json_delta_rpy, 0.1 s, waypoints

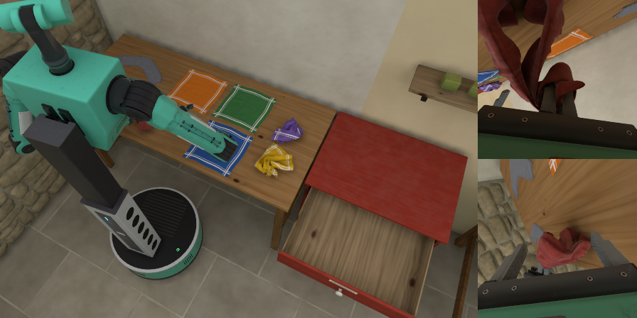R 429 -31 949, 38 72 -58, -27 -51 -82, 100. L 412 116 920, 81 -48 -35, 59 62 51, 5. Base. Camera -537 -849 2385, 48 20 -85, 34 -94 -4

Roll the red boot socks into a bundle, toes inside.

{"right": {"position": {"x": 0.3, "y": 0.4, "z": -0.7}}, "left": {"position": {"x": -5.7, "y": -1.0, "z": -1.0}, "rotation": {"roll": 0.0, "pitch": 0.4, "yaw": 0.0}, "grip": 0.00}, "base": {"forward": 0.1, "left": 0.2, "turn_left": 0.0}}
